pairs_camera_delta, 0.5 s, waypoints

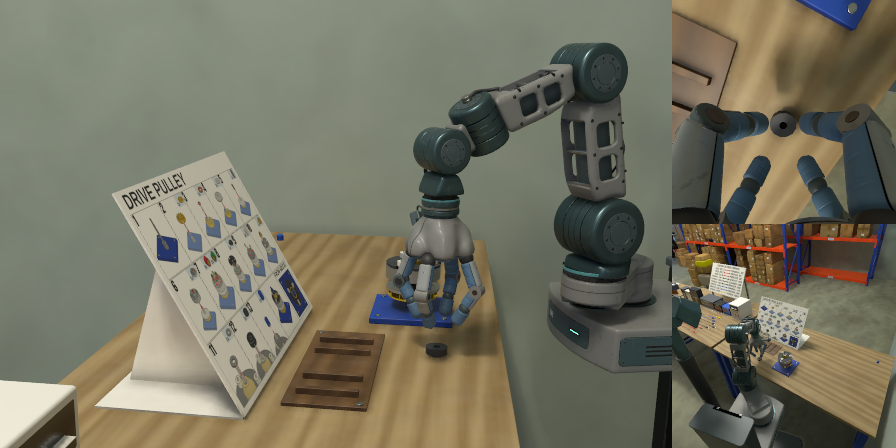R 164 142 1276, 0 98 21, 88 10 -47, 48, tips 0 -34 157, 34 0 158, 0 33 158, -34 0 157. Base. Camera 473, 1 -98 -21

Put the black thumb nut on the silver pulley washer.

position x=-1 y=+52 z=+8 rotation rx=+0.0 ry=-5.8 rz=-0.9 grip=-1 thumb thumb_x=+0 thumb_y=+1 thumb_z=+0 index index_x=+0 index_y=+0 index_z=+0 middle middle_x=+0 middle_y=+0 middle_z=+0 ring ring_x=+0 ring_y=+0 ring_z=+0 | base forward=+0 left=+0 turn_left=+0.0
